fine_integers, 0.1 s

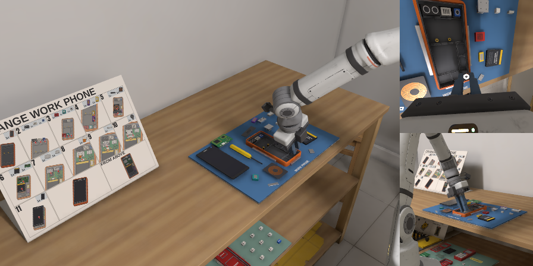R 500 -40 40, -12 -39 -91, -28 -87 41, 13. Camera 306 948 775, 39 -72 -58, -88 -47 0
50011,-3967,4031,26939,-4209,-801,1327

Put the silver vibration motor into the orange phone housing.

50015,-4063,3787,26948,-4274,-831,1215
